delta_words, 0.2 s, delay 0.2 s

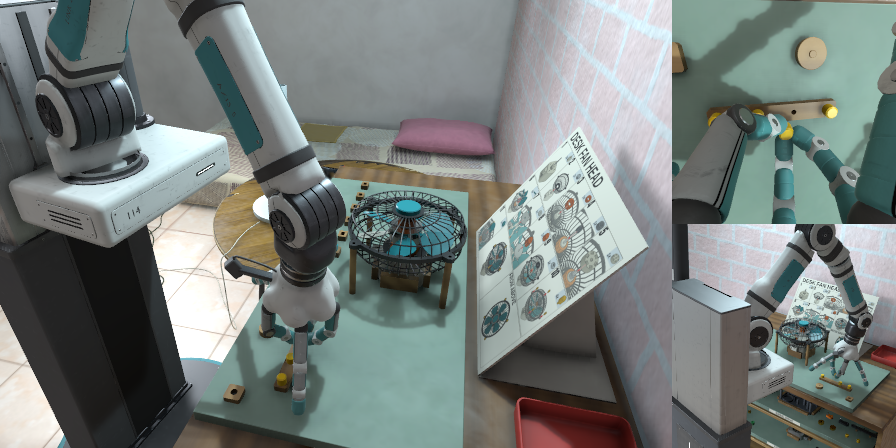R -56 507 511, -9 97 21, 93 1 36, 7, tips 0 -9 143, 113 -36 129, 7 11 145, -7 10 145, -111 -36 130. Base. Camera 567, 0 52 85, 100 0 0

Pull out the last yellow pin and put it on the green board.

R left 3 down 12 away 15 tipnear 1 tipright 2 open 21t500532469i500500500m481471470r520473471l500500500 B500500500
